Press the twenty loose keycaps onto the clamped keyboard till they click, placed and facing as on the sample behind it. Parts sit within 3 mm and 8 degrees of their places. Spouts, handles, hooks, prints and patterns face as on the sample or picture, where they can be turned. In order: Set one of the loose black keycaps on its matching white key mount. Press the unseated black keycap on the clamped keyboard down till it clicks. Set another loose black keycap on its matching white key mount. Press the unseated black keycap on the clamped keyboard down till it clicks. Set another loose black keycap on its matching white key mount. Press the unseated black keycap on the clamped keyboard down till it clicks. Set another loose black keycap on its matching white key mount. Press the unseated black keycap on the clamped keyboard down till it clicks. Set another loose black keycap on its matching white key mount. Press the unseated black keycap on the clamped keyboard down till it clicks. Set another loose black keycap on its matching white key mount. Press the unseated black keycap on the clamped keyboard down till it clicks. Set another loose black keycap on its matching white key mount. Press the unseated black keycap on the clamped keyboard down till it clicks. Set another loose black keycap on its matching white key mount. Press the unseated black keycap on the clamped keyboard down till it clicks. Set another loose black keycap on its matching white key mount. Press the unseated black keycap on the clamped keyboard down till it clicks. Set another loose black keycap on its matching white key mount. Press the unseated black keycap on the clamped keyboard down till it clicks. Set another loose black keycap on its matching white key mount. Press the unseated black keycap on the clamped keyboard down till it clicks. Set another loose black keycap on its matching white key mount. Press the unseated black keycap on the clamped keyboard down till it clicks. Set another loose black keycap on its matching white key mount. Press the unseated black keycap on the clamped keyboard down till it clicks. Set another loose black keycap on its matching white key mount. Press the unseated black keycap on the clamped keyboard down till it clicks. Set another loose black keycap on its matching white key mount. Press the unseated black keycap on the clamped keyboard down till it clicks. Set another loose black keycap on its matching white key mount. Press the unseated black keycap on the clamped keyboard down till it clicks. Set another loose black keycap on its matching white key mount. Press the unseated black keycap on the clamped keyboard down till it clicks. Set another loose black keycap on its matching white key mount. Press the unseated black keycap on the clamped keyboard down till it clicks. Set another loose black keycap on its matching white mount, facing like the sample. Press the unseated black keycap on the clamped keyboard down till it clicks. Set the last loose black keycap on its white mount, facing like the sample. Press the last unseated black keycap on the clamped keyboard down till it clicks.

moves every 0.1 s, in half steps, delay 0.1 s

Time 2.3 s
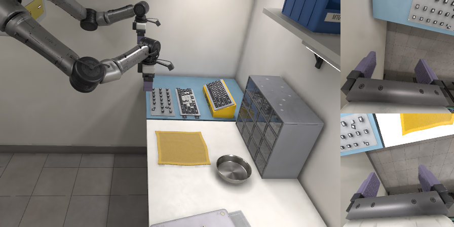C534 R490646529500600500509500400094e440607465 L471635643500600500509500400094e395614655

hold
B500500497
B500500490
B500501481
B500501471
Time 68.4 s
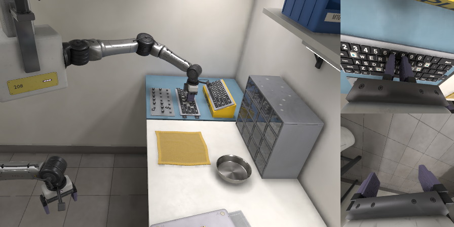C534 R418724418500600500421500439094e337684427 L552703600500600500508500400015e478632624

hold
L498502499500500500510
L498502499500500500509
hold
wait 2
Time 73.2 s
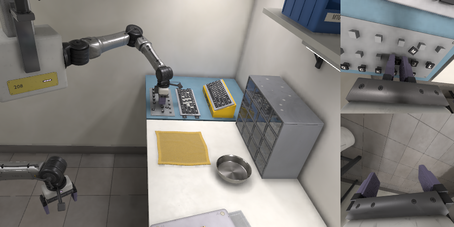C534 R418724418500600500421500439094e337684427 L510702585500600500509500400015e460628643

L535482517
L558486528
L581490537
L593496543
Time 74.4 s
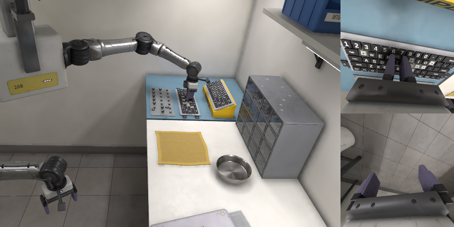C534 R418724418500600500421500439094e337684427 L552702605500600500509500400015e477632626

L500510500
hold
hold
hold
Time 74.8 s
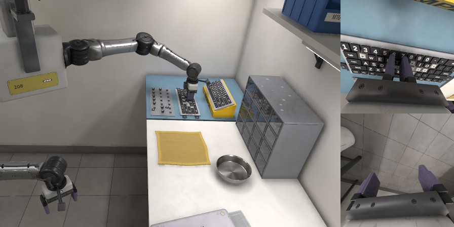C534 R418724418500600500421500439094e337684427 L552703605500600500509500400015e477632626

L498502499500500500510
L498502499500500500509
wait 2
L499502504502500501500
L499494510506500500500
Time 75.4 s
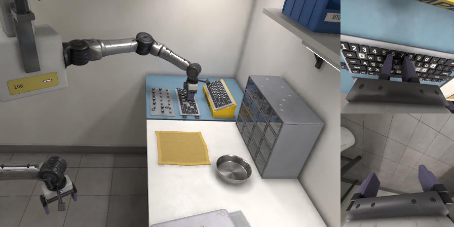C534 R418724418500600500421500439094e337684427 L552703605500600500509500400024e477632625

L499488516510500501500
L498492520
L497500522
L497508516
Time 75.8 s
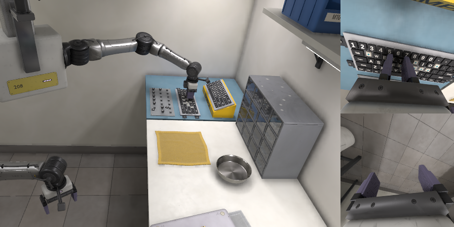C534 R418724418500600500421500439094e337684427 L551702608499600505509505401024e476632627

L498516506
L501524498
L501534498
L501534498
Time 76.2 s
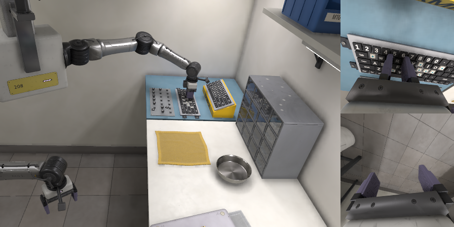C534 R418724419500600500421500439094e337684427 L551703610499600504509504400024e476631627

hold
hold
hold
L501512498502500501500
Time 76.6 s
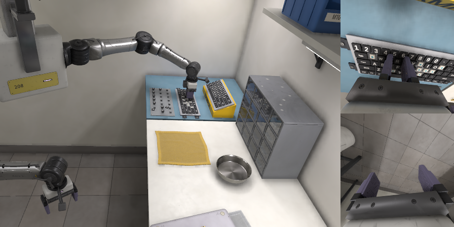C534 R418724419500600500421500439094e337684427 L551703610500600502509502400024e476632627

L497494497496500499500
L475480505e479496529
Re500502500 L450474518500500500500e457492552
L425482532
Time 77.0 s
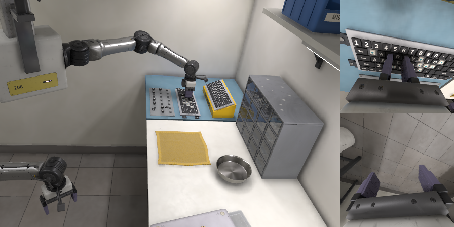C534 R418724418500600500421500439094e337685426 L546700611500600500509500400024e470631633

L407492538
L395498541
L394500539e414480563
L396504539e411482556
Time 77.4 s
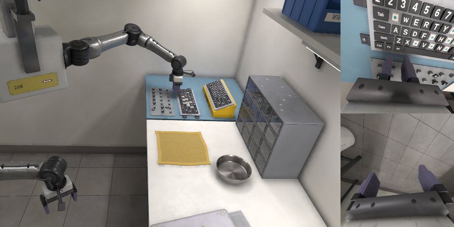C534 R418724418500600500421500439094e337685427 L525699619501600500509500400024e453626648

L400506538e414480547
L419510532e431482533
L445516521e456494520
L474516509
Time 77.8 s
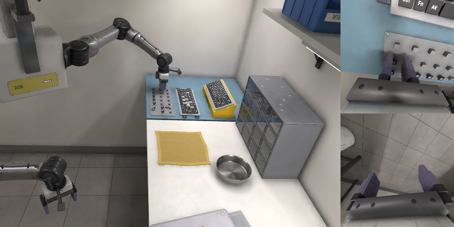C534 R417724418500600500421500439094e337685427 L507701626501600500509500400024e438623656

L493514502
L500510500
L502504501
hold
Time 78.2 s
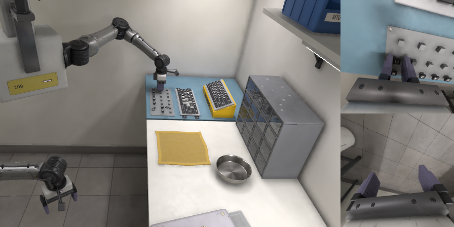C534 R418724418500600500421500439094e337685427 L506703627500600500509500400024e438623656

hold
hold
L500500500500500500476
hold
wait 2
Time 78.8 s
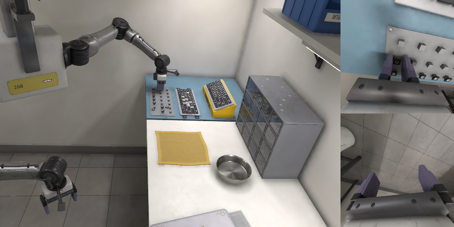C534 R418724418500600500421500439094e337685427 L506703627500600500509500400017e438623656

hold
hold
L500496500
L500486500
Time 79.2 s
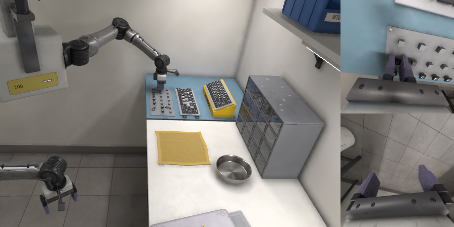C534 R418724418500600500421500439094e337685427 L506703627500600500509500400015e438623656

L511480493
L529482480
L553486464
L574490451
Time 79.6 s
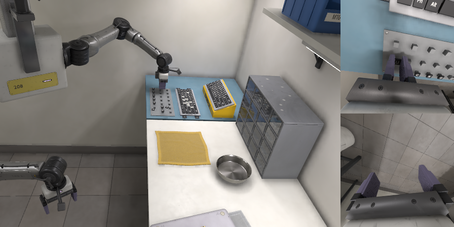C534 R418724418500600500421500439094e337685427 L514699621500600500509500400015e443623654

L582496444
L585498442e578522451
L584500444e577528446
L585500442
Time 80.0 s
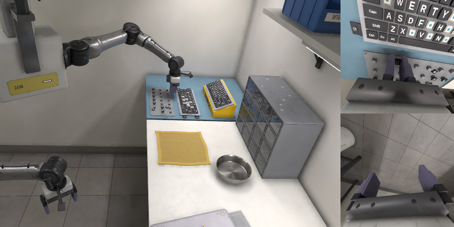C534 R418724418500600500421500439094e337685427 L533699609500600500509500400015e460628643

L585500442
L585504442
L574508450
L555516463
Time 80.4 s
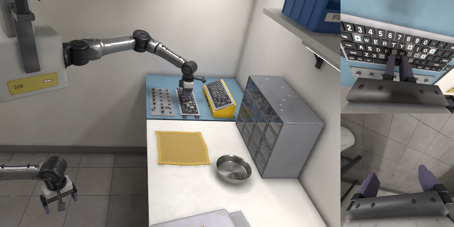C534 R418724418500600500421500439094e337685427 L548699598500600500509500400015e475632628

L532520478
L512518493
L502514501
L499508504
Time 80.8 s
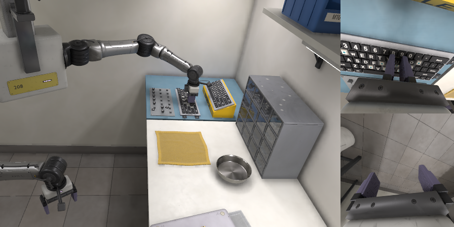C534 R418724418500600500421500439094e337685427 L553703595500600500509500400015e479633622

L500504500
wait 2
L500502500500500500510
L500502500500500500509
hold
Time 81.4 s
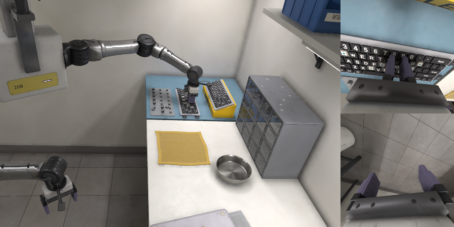C534 R418724418500600500421500439094e337685427 L553703595500600500509500400017e479633622

hold
hold
hold
L498500499
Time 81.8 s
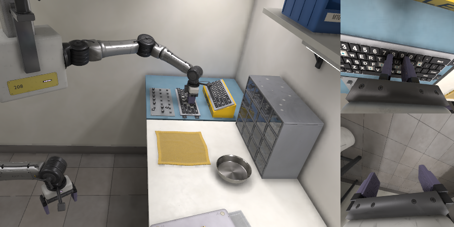C534 R418724418500600500421500439094e337685427 L553703595500600500509500400024e479633622

L500494494494500500500
L500488487490500499500
L502490480
L503500476498500499500
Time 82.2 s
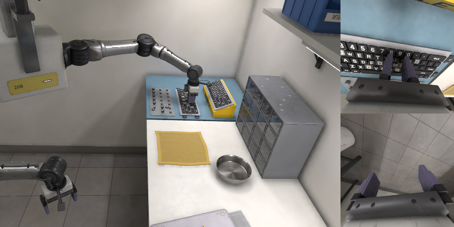C534 R418724419500600500421500439094e337685427 L553702592501600496509496400024e479633622

L503510484
L499516496
L498524499
L498534501
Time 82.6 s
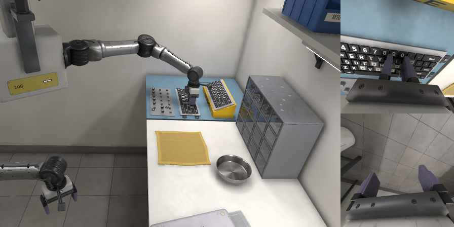C534 R418724419500600500421500439094e337684427 L553703591501600496509496401024e480633621

L498534501
hold
hold
hold
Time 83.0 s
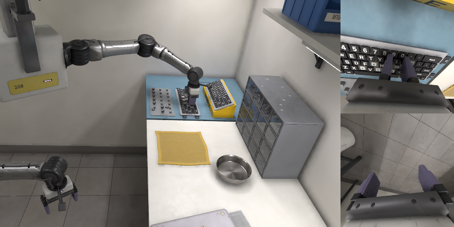C534 R418724418500600500421500439094e337685427 L553703591501600497509497400023e480633621

L498512501501502502500
L494494500506502502500
L475480492
L454474486500500500500
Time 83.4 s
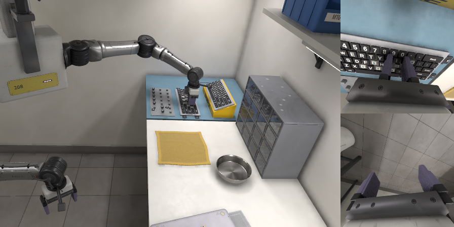C534 R418724418500600500421500439094e337685427 L551702590500600500509500400024e479633622

L430482474
L413492465
L402498459e465490546
L401500461e469496539
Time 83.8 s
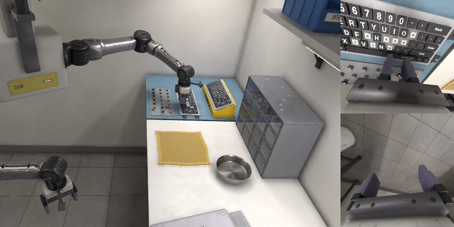C534 R418724418500600500421500439094e337685427 L531699582501600500509500400024e472630632

L403502462e472496531
L407504463e476494524
L425512471
L448516480
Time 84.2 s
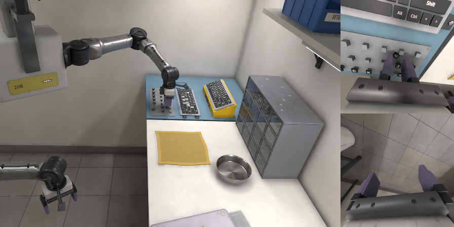C534 R418724418500600500421500439094e337685427 L514700576501600500509500400024e466629637

L474516488
L493514496
L500510500
L500506500
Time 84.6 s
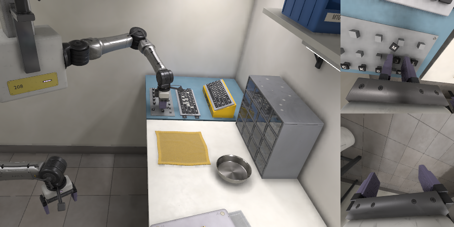C534 R418724418500600500421500439094e337685427 L511703574500600500509500400024e467629637

L500504500
hold
hold
hold
L500500500500500500476
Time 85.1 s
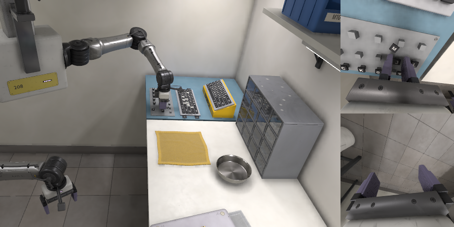C534 R418724418500600500421500439094e337685427 L511704574500600500509500400024e467629637

hold
hold
hold
hold
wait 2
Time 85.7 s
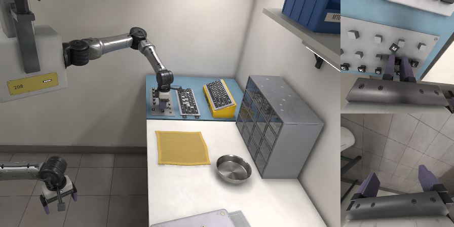C534 R418724418500600500421500439094e337685427 L511704574500600500509500400015e467629637

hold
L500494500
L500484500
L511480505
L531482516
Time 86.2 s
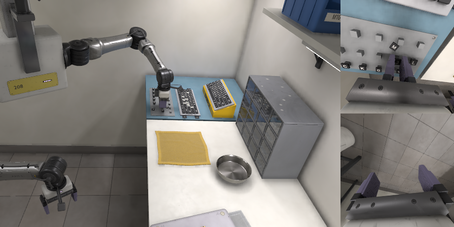C534 R418724418500600500421500439094e337685427 L512700575500600500509500400015e466629638

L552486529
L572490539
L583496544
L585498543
